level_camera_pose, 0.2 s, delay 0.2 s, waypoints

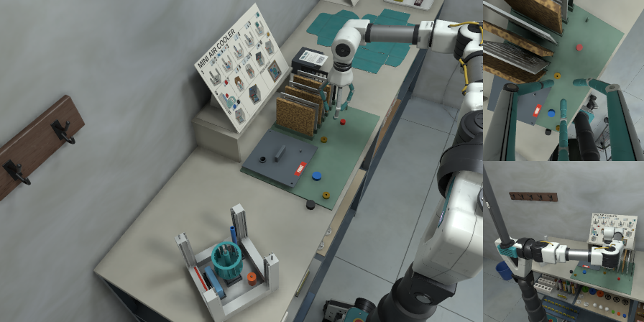R 273 1046 1066, -1 100 0, 81 1 -58, 46, tips 0 -29 200, 26 15 200, -26 15 199. Base. Camera 1217, -5 78 63, 100 7 0
R568762516499600500581501442046t500500500i500500500m500500500 B500500500

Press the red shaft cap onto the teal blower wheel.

R582775537500600500557500418047
